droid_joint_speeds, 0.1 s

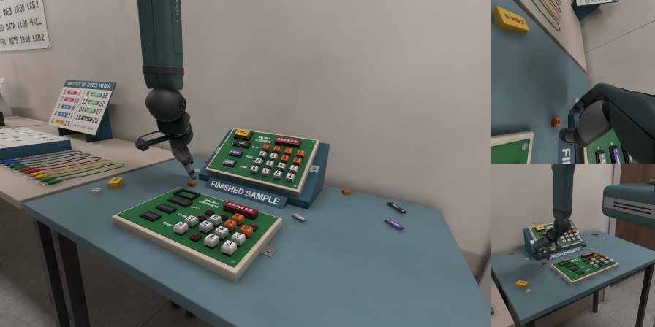R joints -25 73 104 -40 -34, 539 218 43, 31 -23 -92, 62 78 1, 19, tips 15 23 124, 15 71 126, 6 44 74. Torso joints 842. Base. Camera 63 -249 272, 82 50 -29, 53 -85 5

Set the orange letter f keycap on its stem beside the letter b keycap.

[-0.05, 0.24, 0.07, -0.74, -0.82, 0.80, 0.000, 0.000, 0.000, 0.000, 0.000, 0.000, 0.000, 0.000, 0.000, 0.000, 0.000, 0.000, 0.00]
